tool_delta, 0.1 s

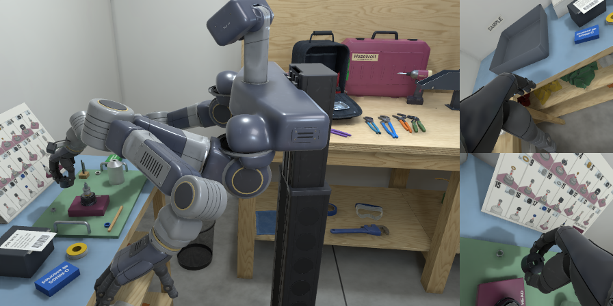R -536 596 1070, 0 100 1, -89 0 45, 32, tips 15 23 124, 24 69 126, 7 69 125, -10 41 57, -22 41 52. L -160 517 505, 0 100 0, 100 0 9, 96, tips 15 12 123, 21 -106 124, 4 -106 125, -13 -107 122, -28 -104 102. Base. Camera 699, 0 42 91, 100 -1 0

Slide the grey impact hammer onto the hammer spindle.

R499485480500501472485t501513497i499492499m500494498r500500500l500500500 L500500500500500500500
